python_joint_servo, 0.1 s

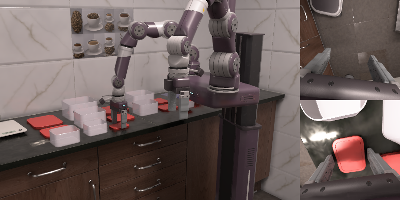R joints 4 39 39 86 0 15 155, 427 -217 870, 0 0 -100, 34 -94 0, 83. L joints 33 10 16 115 0 39 -33, 336 366 1094, 0 0 -100, 0 100 0, 94. Torso joints 801. Base. Camera 737 1359 1411, -28 -93 -25, -96 29 0
right.servo_j([0.078, 0.680, 0.689, 1.505, 0.007, 0.269, 2.714])
right.gripper.move(0.083)
left.servo_j([0.574, 0.178, 0.283, 2.002, 0.001, 0.680, -0.576])
left.gripper.move(0.094)
torso.move(0.801)
base.move(0.000, 0.000, 0.000)

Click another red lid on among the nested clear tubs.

right.servo_j([0.077, 0.697, 0.695, 1.495, -0.001, 0.251, 2.723])
